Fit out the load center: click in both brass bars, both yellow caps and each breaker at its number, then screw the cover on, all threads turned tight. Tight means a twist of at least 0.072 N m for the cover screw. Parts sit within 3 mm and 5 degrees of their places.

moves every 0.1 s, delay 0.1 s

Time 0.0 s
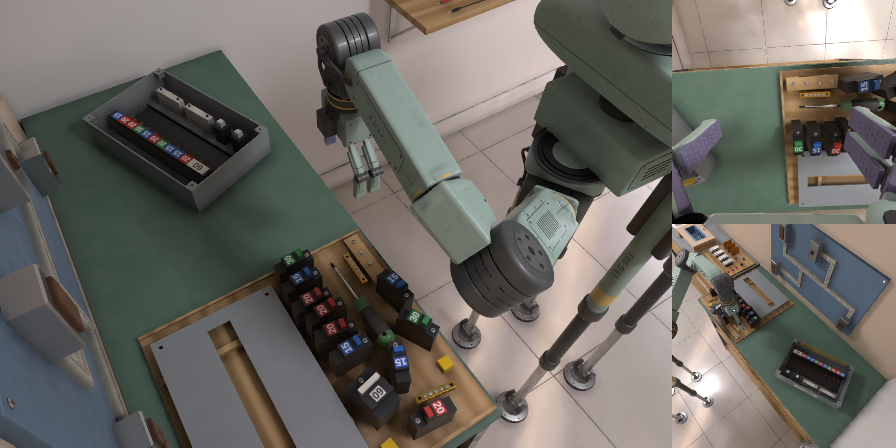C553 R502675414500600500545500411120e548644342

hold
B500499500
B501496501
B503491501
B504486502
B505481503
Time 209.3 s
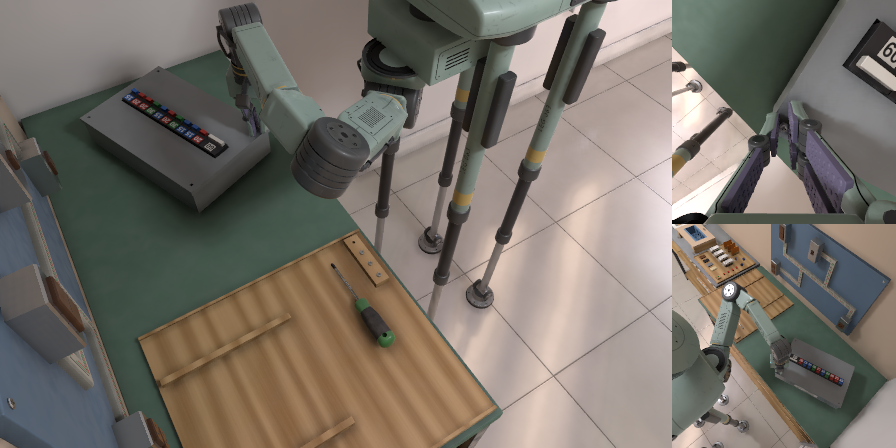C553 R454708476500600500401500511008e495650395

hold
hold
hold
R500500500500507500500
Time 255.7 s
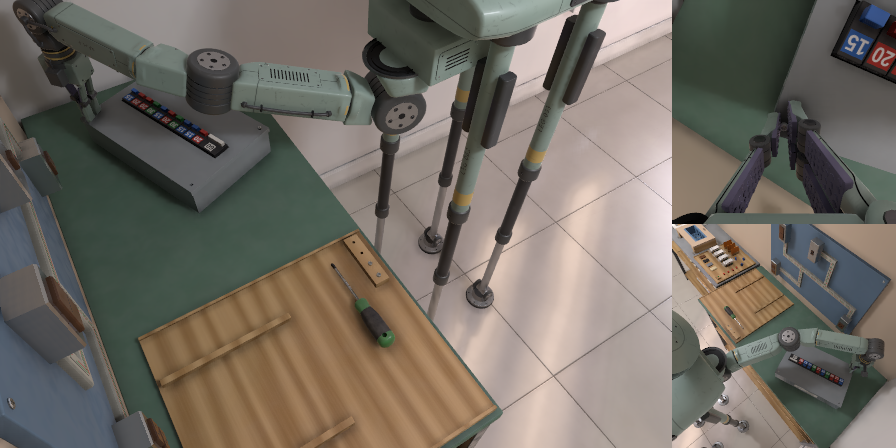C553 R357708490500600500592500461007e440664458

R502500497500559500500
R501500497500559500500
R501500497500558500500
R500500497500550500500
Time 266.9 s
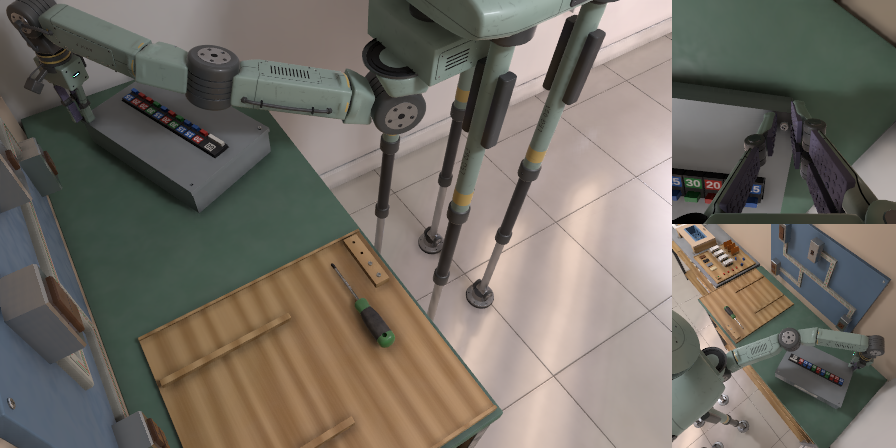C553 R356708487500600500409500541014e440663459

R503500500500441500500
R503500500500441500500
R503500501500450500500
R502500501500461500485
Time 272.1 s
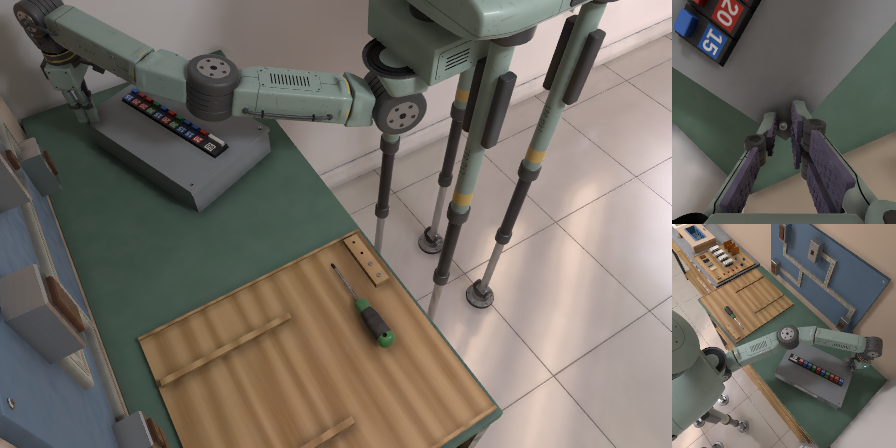C553 R358708488500600500506500400015e440665454

R499500503500445500500
R499500503500441500500
R498500502500440500500
R497500502500441500500
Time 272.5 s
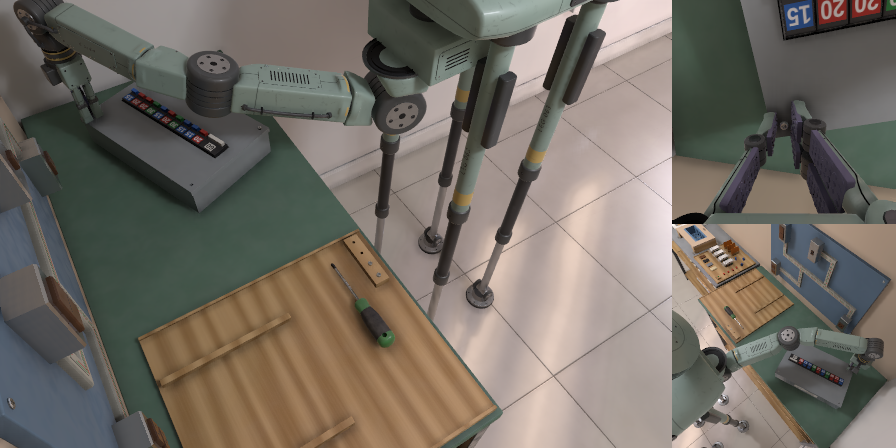C553 R357708489500600500574500433015e440665456

R497500501500441500500
R497500501500441500500
R497500499500440500500
R497500499500440500500
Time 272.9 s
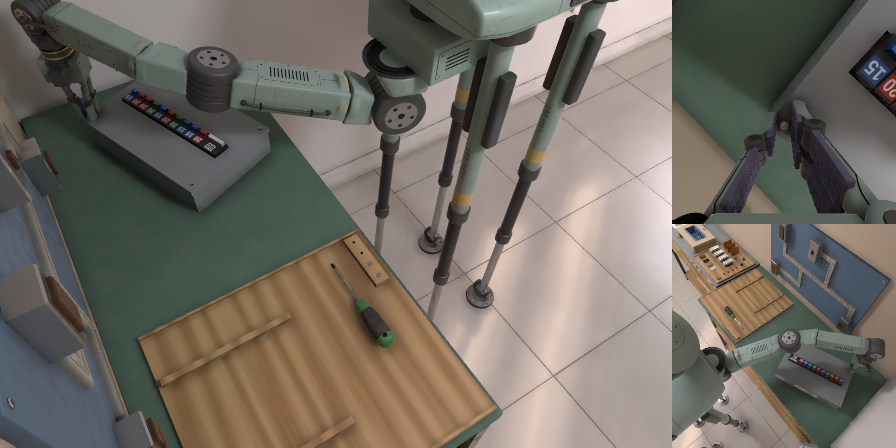C553 R356708490500600500599500510015e439664460

R497500499500441501500
R497500498500442501500
R498500497500441500500
R499500497500441500500
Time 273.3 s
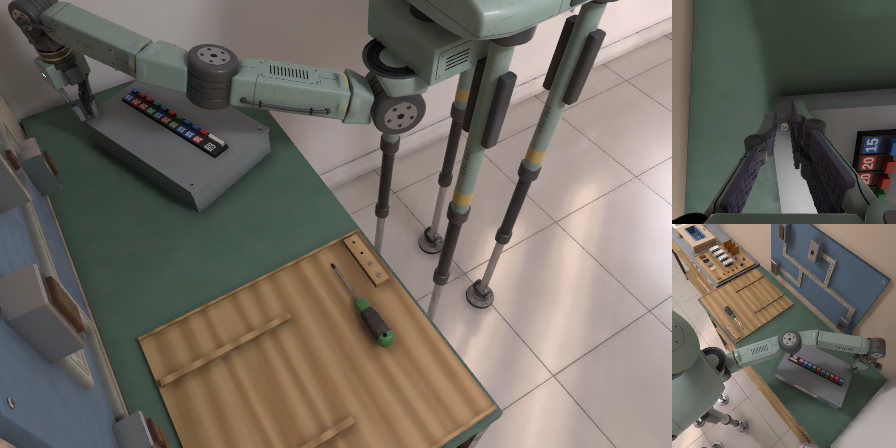C553 R355708489500600500559500581015e439664461

R499500497500441500500
R500500497500442500500
R500500497500441500500
R501500497500441500500
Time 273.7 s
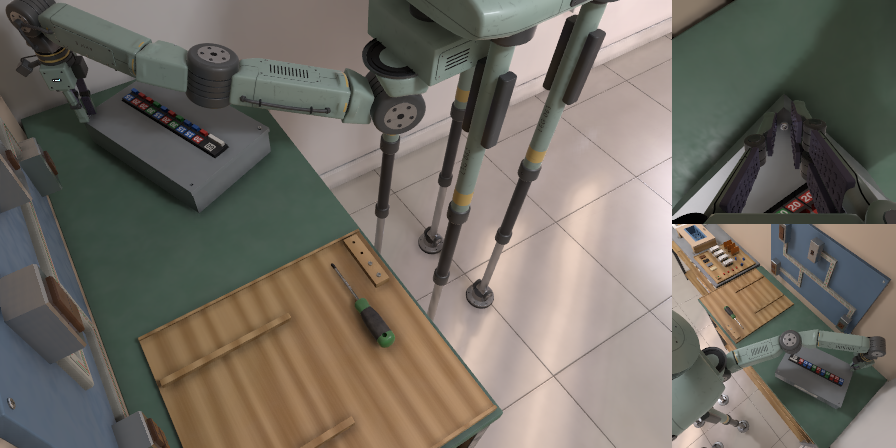C553 R355708488500600500480500598015e439664462

R502500497500440500500
R502500498500440500500
R503500499500441500500
R503500499500442500500
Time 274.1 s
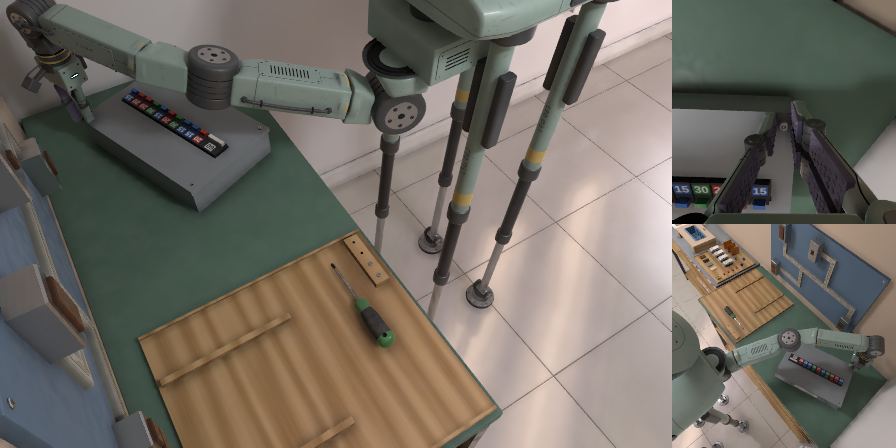C553 R355708487500600500413500550015e440663459

R503500499500441500500
R503500500500441500500e503493496
R503500501500447500500
R502500501500456500500
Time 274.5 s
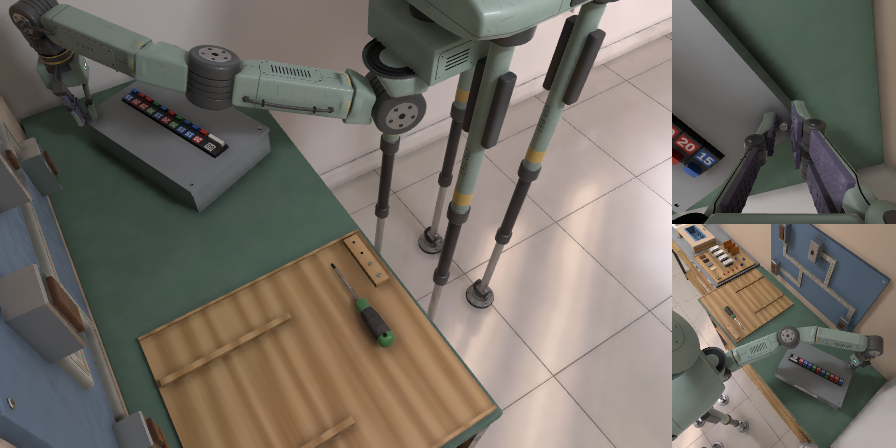C553 R357708487500600500405500470015e441661457

R501500500500469500485
R501500500500485500500
hold
hold
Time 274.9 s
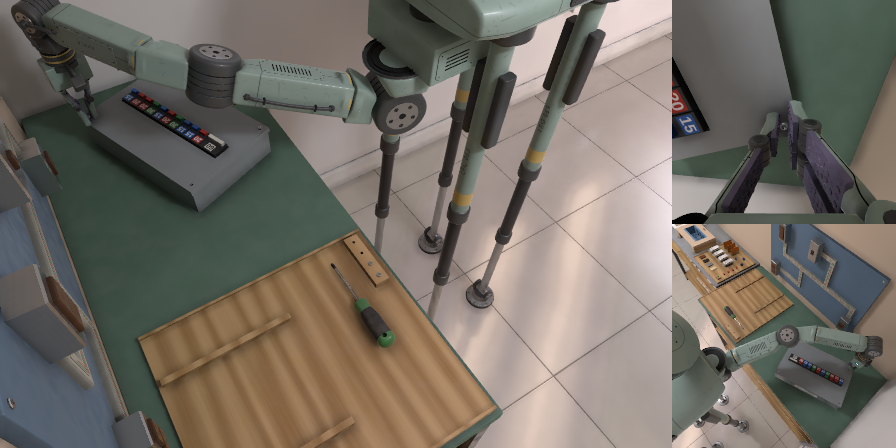C553 R357708487500600500421500438008e441660456

hold
hold
hold
hold
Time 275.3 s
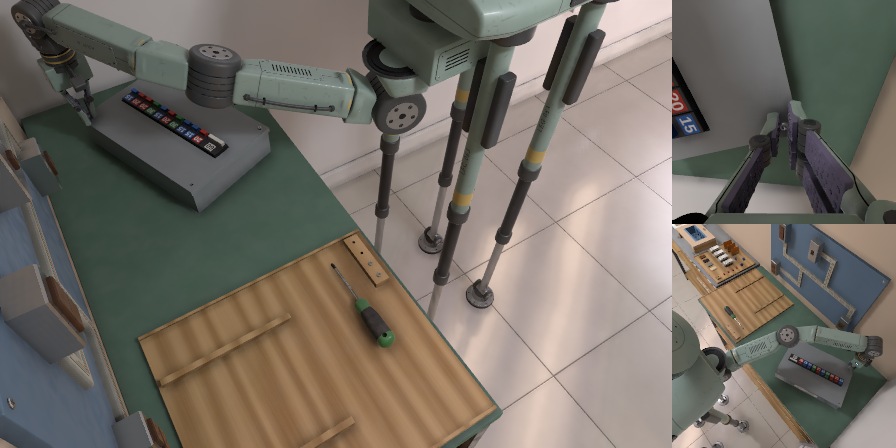C553 R357708487500600500421500438007e441660456

R499500500500508500500
R499500499500521500500
R498500499500536500500
R497500499500550500500
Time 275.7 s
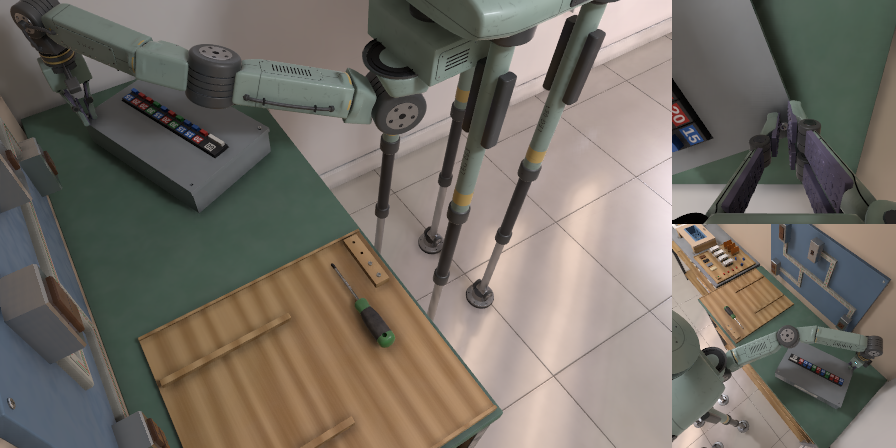C553 R357708487500600500411500455007e441660457

R497500500500557500500
R496500500500560500500
R497500501500560500500
R497500501500560500500
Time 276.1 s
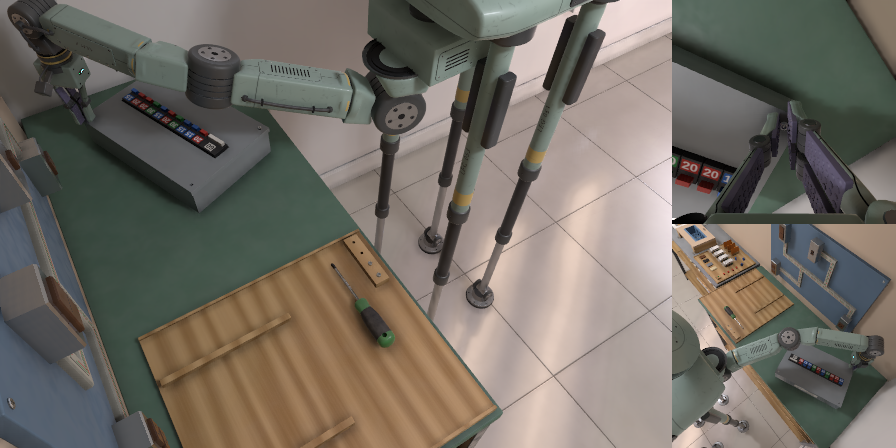C553 R356708487500600500405500532007e440662459

R497500502500561500500
R498500502500561500500
R498500503500561500500
R499500503500560500500
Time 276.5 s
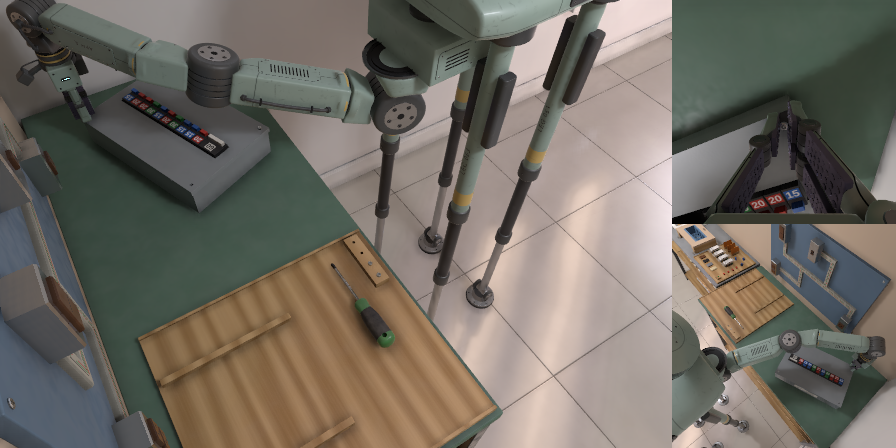C553 R355708488500600500462500592007e440663461

R500500503501560500500
R500500503501561500500
R501500503500560500500
R502500502500559500500
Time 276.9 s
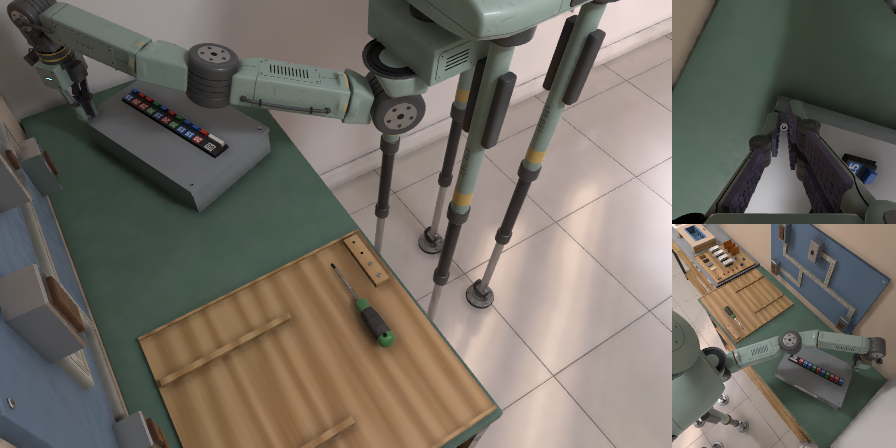C553 R355708489500600500553500585007e439664462

R502500502500559500500
R502500501500556500500
R502500501500552500500
R502500500500550500500
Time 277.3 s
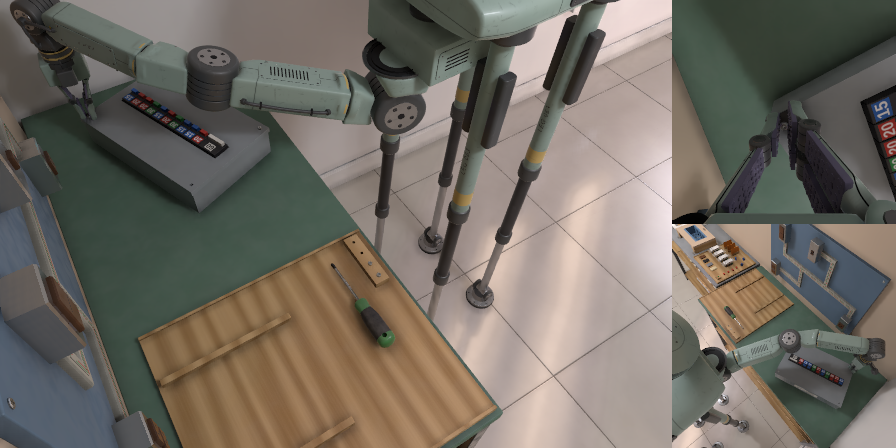C553 R356708490500600500595500531008e439664460

R502500500500549500500
R502500499500547500500
R502500499500548500500
R502500498500547500500
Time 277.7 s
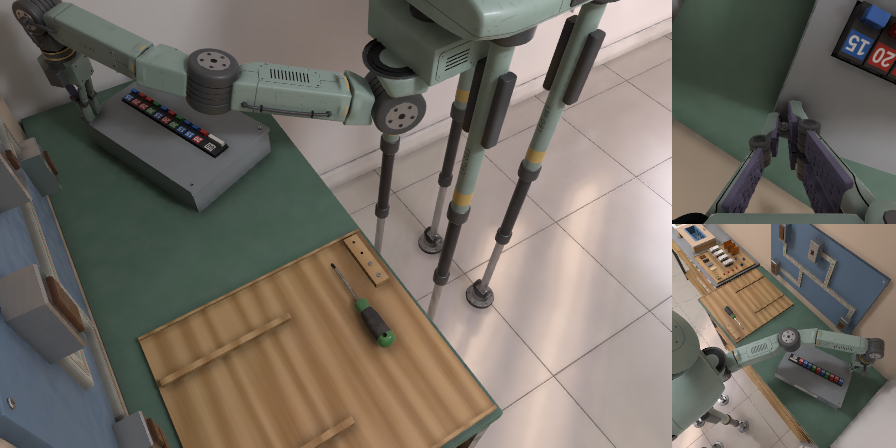C553 R357708490500600500593500463007e440665458

R502500498500547500500
R502500499500548500500
R502500498499548500500
R501500498499548500500
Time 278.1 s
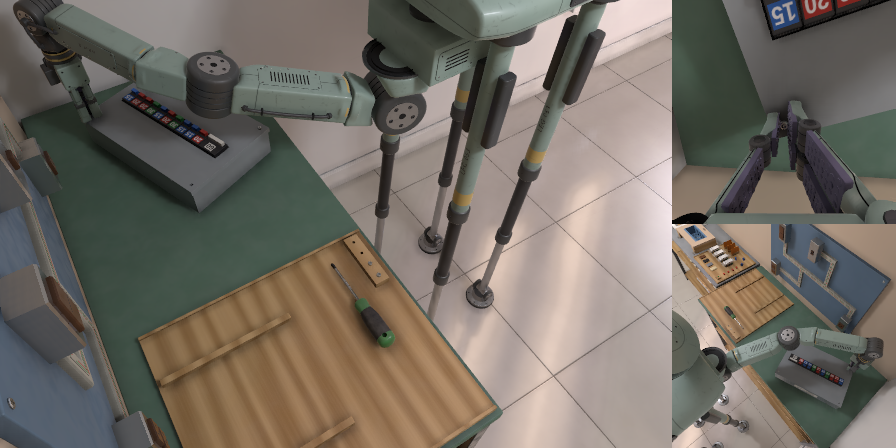C553 R358708489500600500551500414007e440665456

R501500498500545500500
R500500498500539499500
R500500498500529499500
hold
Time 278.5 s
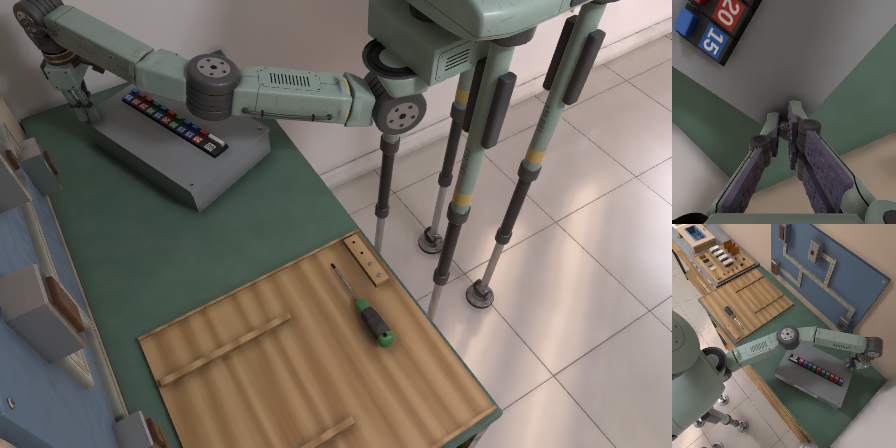C553 R358708488500600500494500400007e440665455

R500500500500504501500
hold
R500500500500500500500
R500500500500500500510
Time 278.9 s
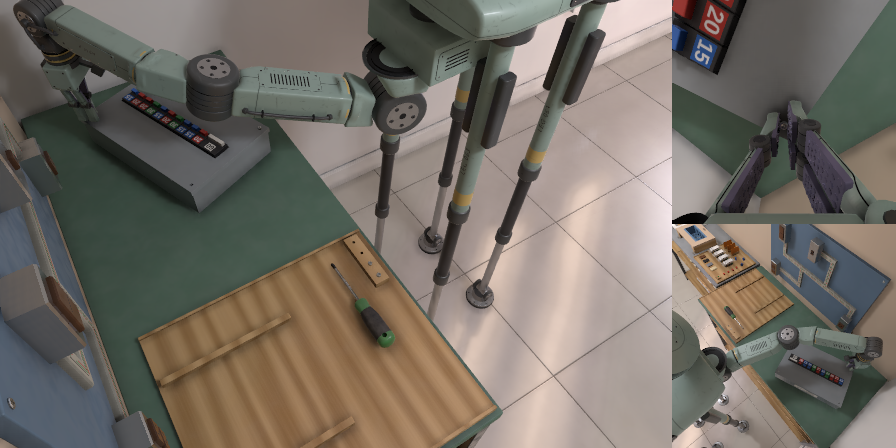C553 R358708488500600500487500401007e440665455

hold
hold
hold
hold
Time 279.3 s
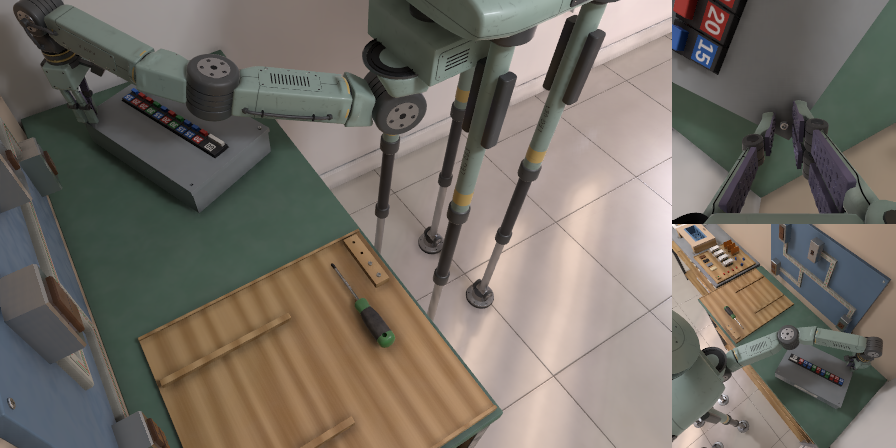C553 R358708488500600500487500401017e440665455

hold
R502497498500499500500
R507490496500497500500
R517485490500491500500
R532485481500484500500
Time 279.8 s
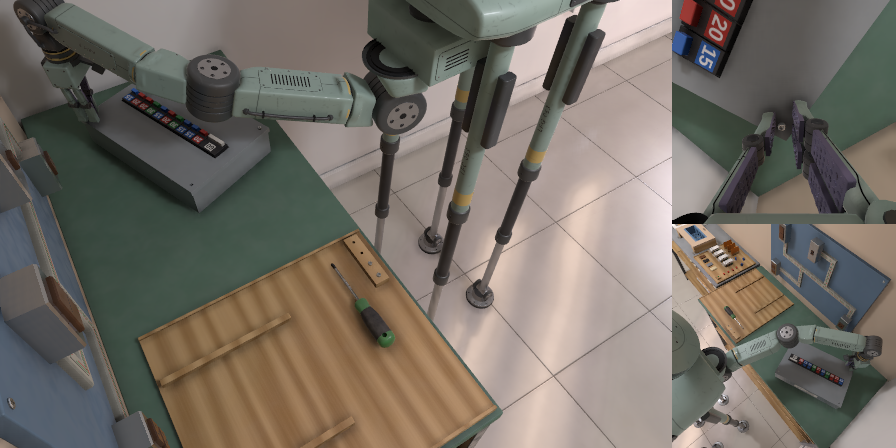C553 R360706487500600500490500400017e441664453

R543490474500478500500
R550495470500476499500
R551499471501475499500
R551500470501475499500
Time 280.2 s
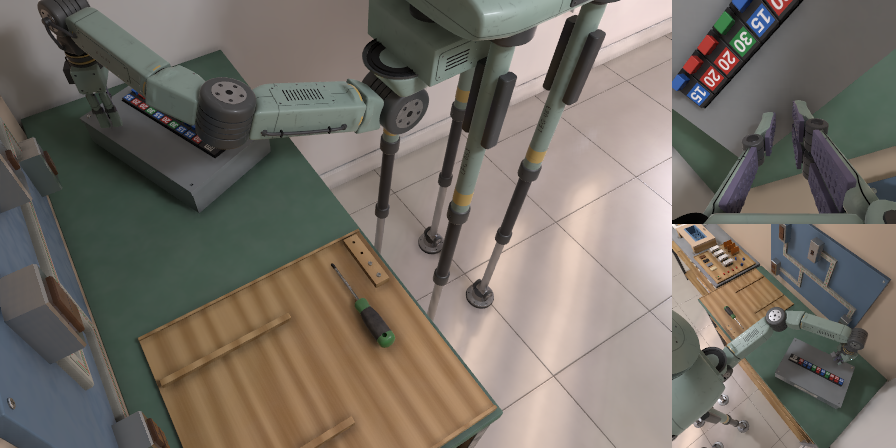C553 R377702477499600499520500402017e450660432

R551500470501475499500e539490454
R551500470500475499500
R551500470500475499500
R550500470501475499500
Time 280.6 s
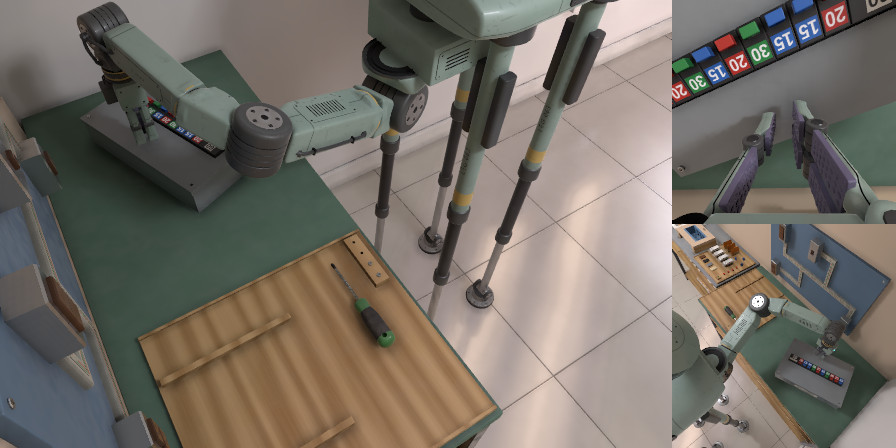C553 R400702463498600499556500417017e471656408

R551499470501474498500
R550499471501475498500
R550500471500475499500
R550500471500475499500
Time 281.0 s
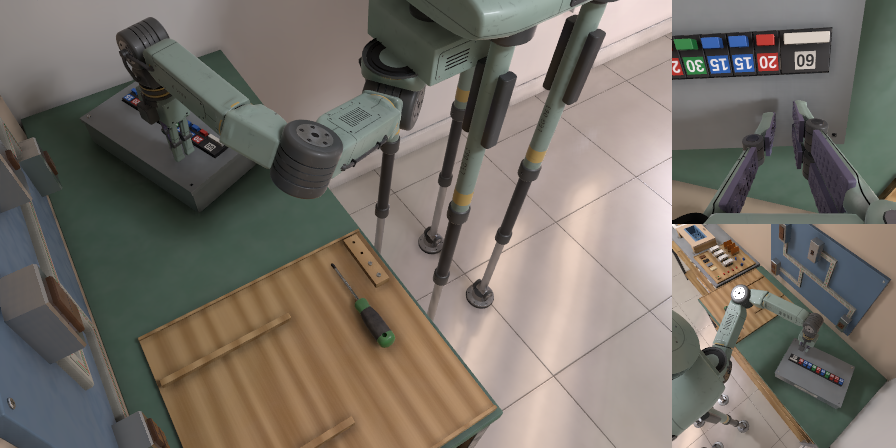C553 R418702453499600500579501438017e486654398

R551500470500475499500
R550500470500475499500
R550500471500475499500
R551500471500475499500e565496495
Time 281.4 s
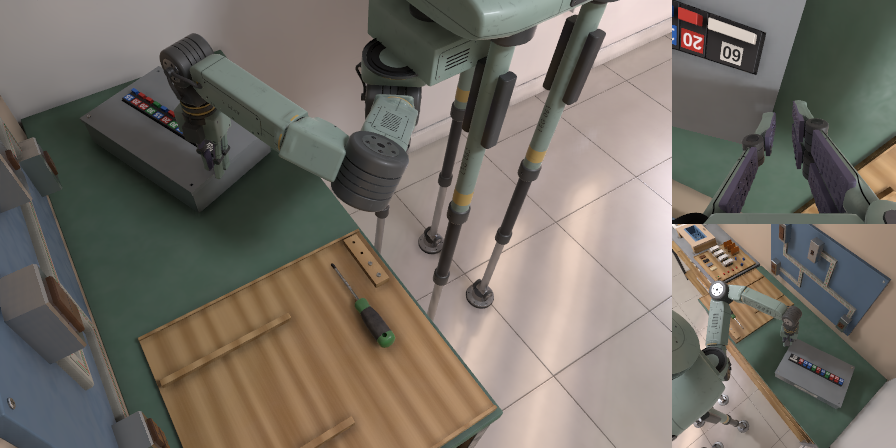C553 R441702439499600499596501474017e516652389

R550500471501475499500
R550500470501475499500
R550500470500475499500
R551499470500475499500
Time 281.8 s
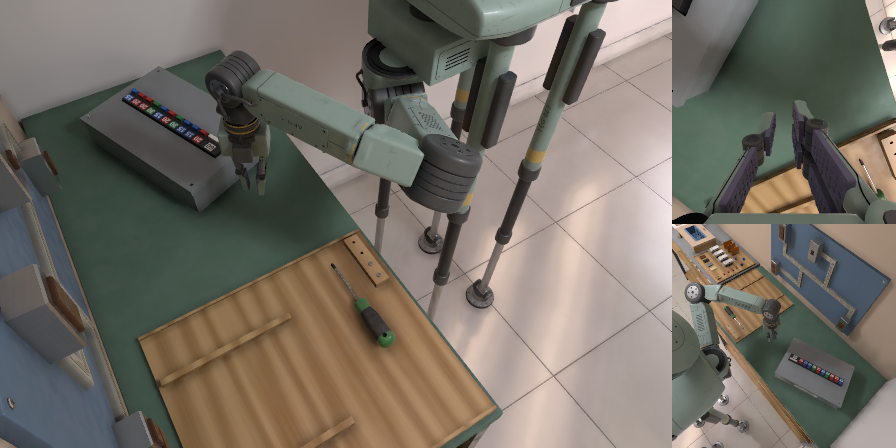C553 R459702429499600500600501504017e537652389

R550499471500475499500
R550500471500475499500
R549501471500475499500e558508527
R550502470500475499500e558509532
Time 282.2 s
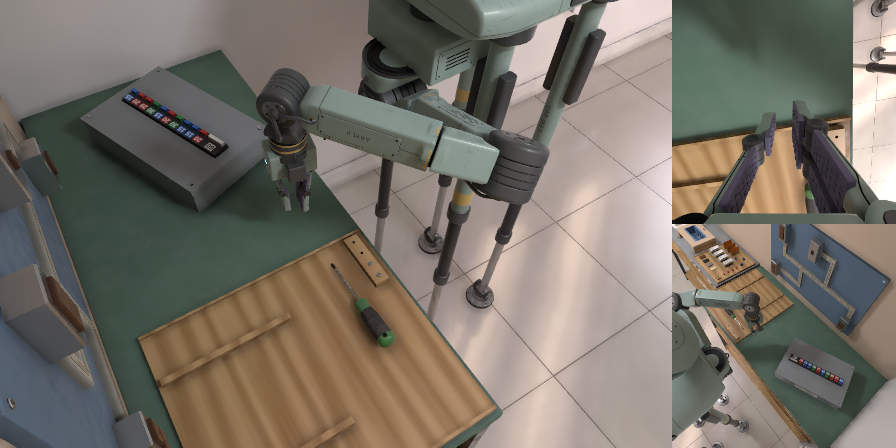C553 R480702417499600500592501539017e564656396

R550504471500476499500
R549508471500476499500
R547514472500477499500
R543522474499478499500
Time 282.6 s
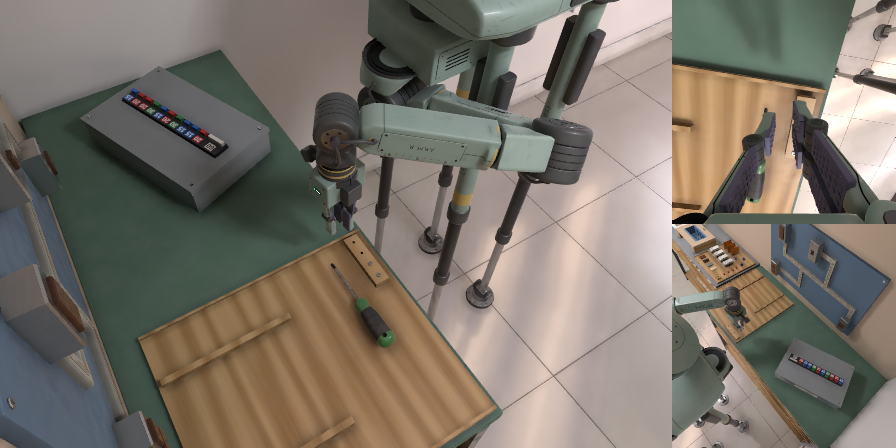C553 R500705405500600501574500568017e586662409

R533527480499483500500
R519527488500490500500
R508519495
R502509499499499499500
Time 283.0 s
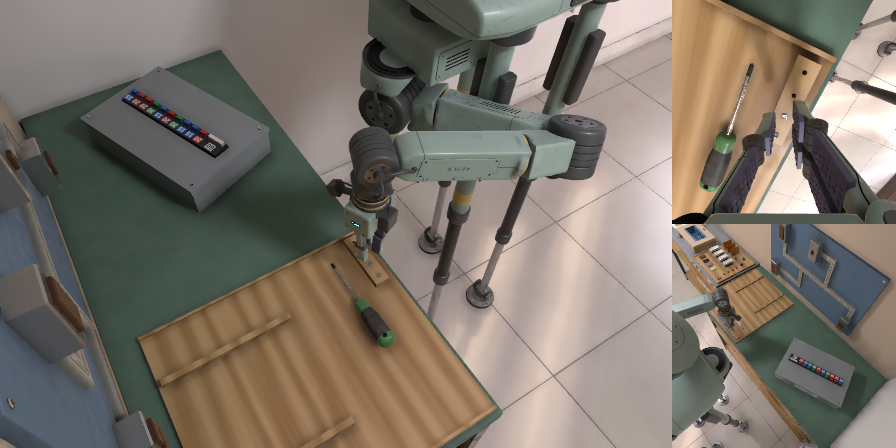C553 R511715398499600501558500581017e598670420

hold
hold
hold
R500507499
R500513499
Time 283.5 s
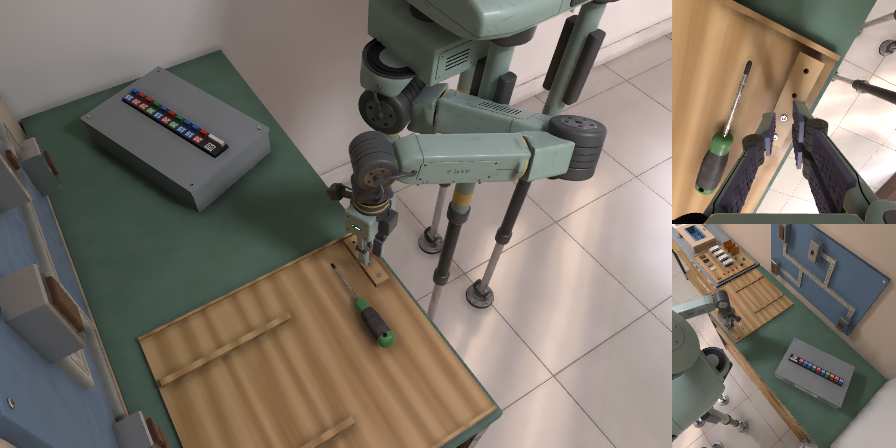C553 R512716398500600500558500581017e598671420

R500515500
R500511500
R500506500
R500502500500500500482
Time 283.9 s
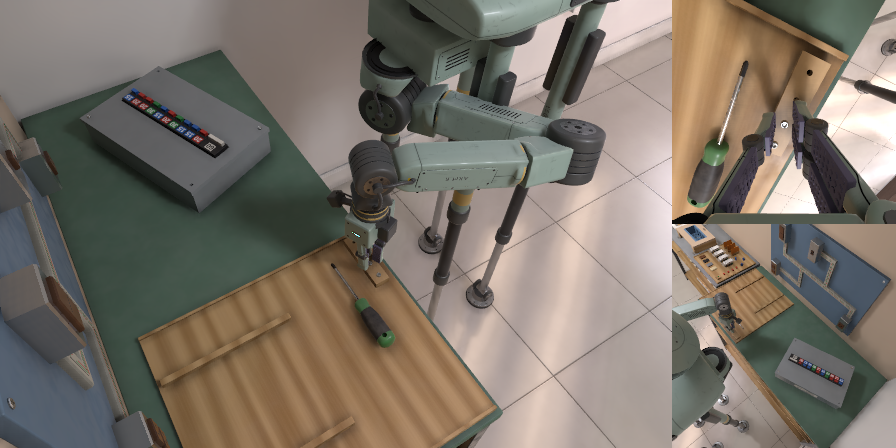C553 R512721398500600500558500581017e598673420

hold
hold
hold
hold
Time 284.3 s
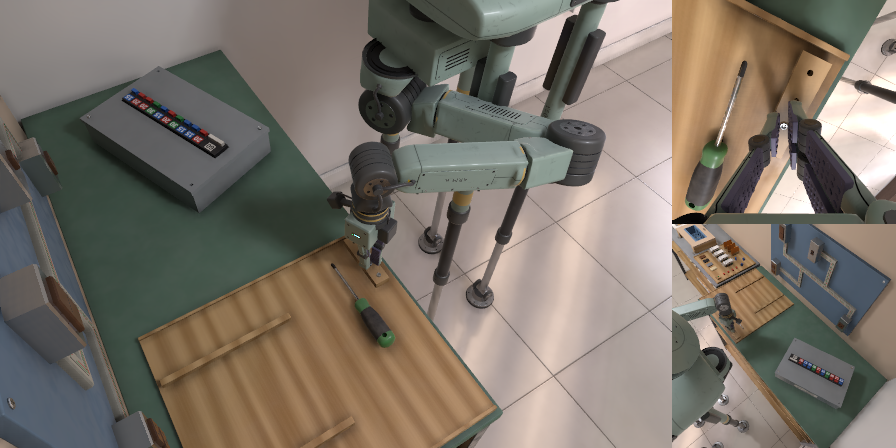C553 R512722398500600500558500581008e598673420

hold
hold
hold
hold
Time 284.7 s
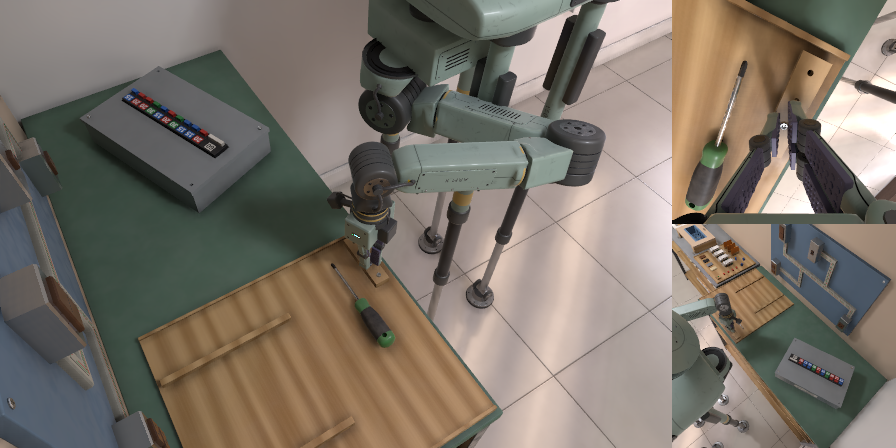C553 R512722398500600500558500581007e598673420

R500497500
R500495500
R500492500
R500491500
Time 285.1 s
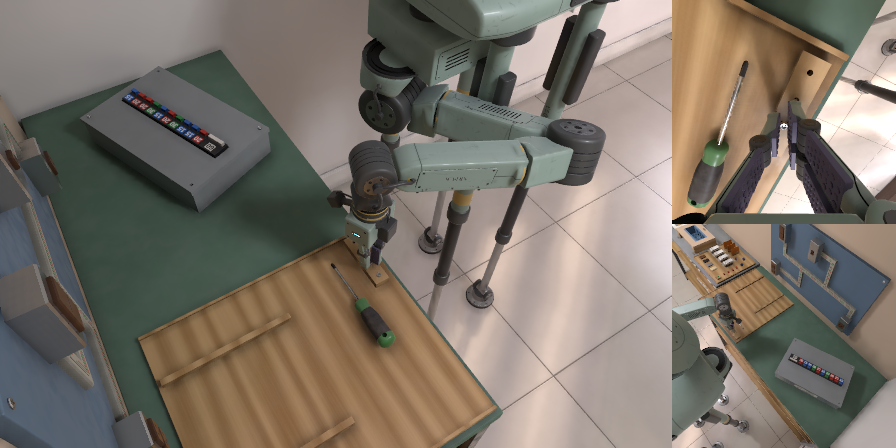C553 R512721398500600499558500581007e598673420

R500489500
R500487500e499489502
R498482501501498500500e498486501
R494477502500495500500
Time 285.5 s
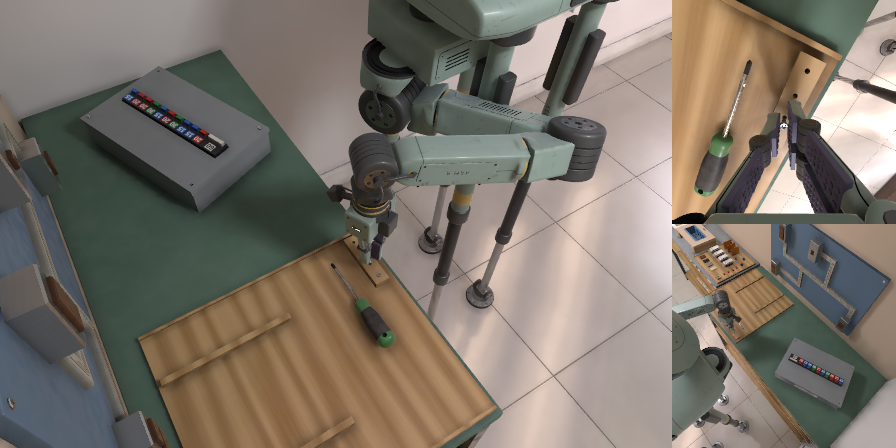C553 R512715398500600500558500581007e598668420

R482471507500485500500
R469468513500474500500
R457472518500465500500e466455484
R450479521500459500500e459469473
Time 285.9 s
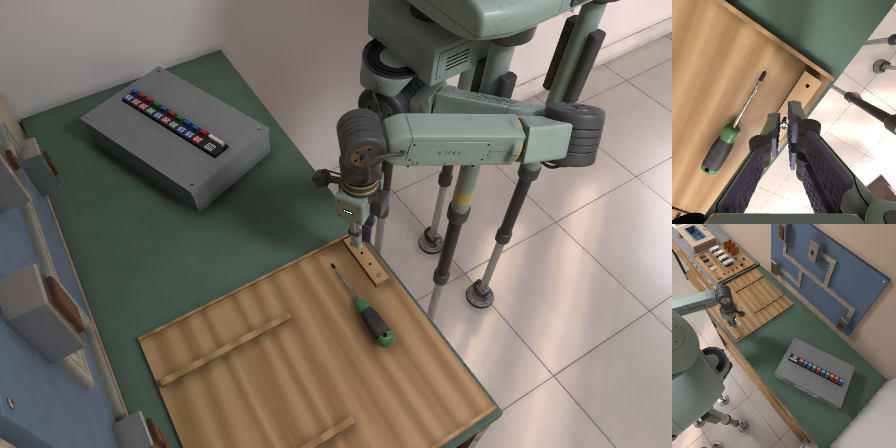C553 R503703401501600500535500594007e588654416

R446487523500455501500e452489461
R446492523500453501500e447502457
R446496523500453501500e443500462
R445498524500453501500e439498468
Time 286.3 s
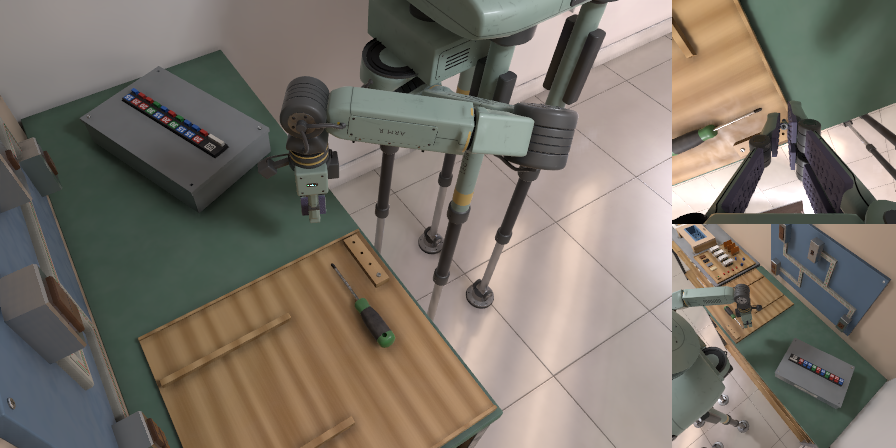C553 R484698409501600500481501598007e573650404

R445500524500453501500e438497474
R445501523500453501500e436500478
R445501523500453501500e434502483
R445500523500453501500e435502489
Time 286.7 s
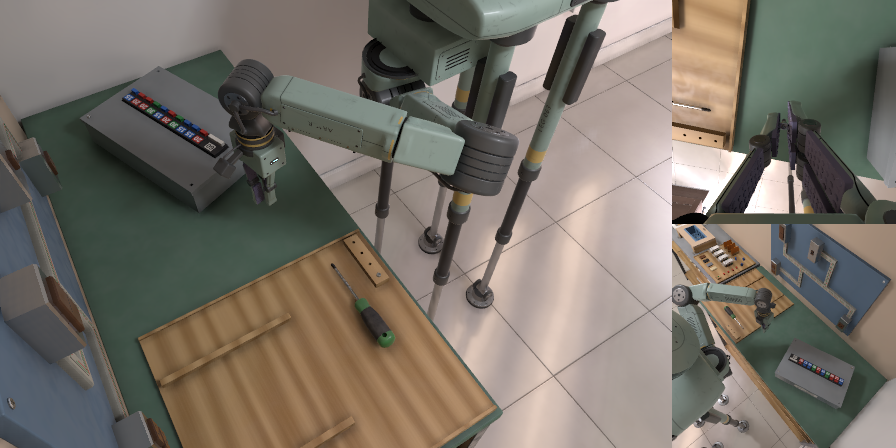C553 R461698419501600500425501566007e547649393

R446500523500453501500e436503495
R445500523500453501500e435505499
R448502521499456501500e442503504
R453504520500459501500e449501508
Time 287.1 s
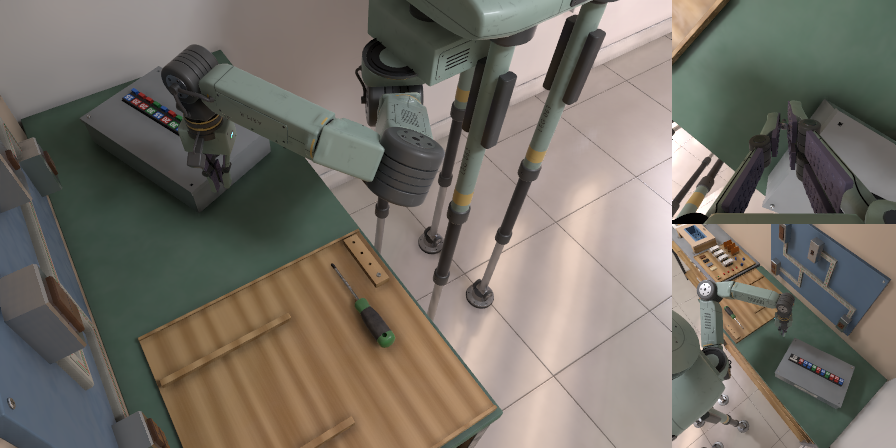C553 R436698430501600500400501498007e513650391

R465508514500469501500e462507505
R479511508500481501500e477510501
R491509502
R497504501500497501500
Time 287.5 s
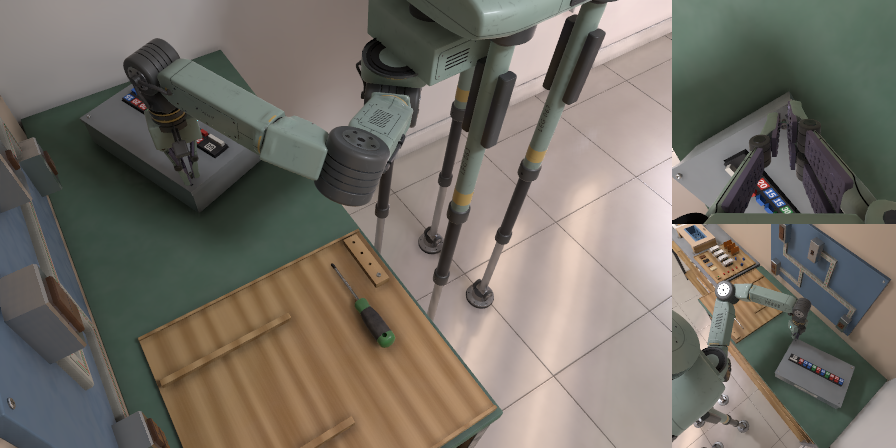C553 R424700435501600500407501462007e502652392

hold
hold
hold
hold
R500506500
